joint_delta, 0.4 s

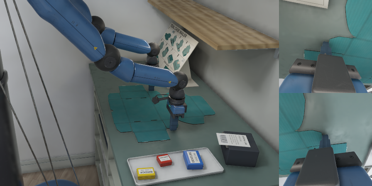R joints -5 35 40 0 -75 7, 611 -170 13, 0 0 -100, -4 -100 0, 0. L joints -1 35 38 0 -72 -1, 624 212 13, 4 1 -100, -4 -100 -1, 0. Torso joints 831. Base. Camera 160 -1195 735, 24 86 -45, 97 -25 5

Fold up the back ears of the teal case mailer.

R495486554504462503500 L498511508506458501501 B500500500
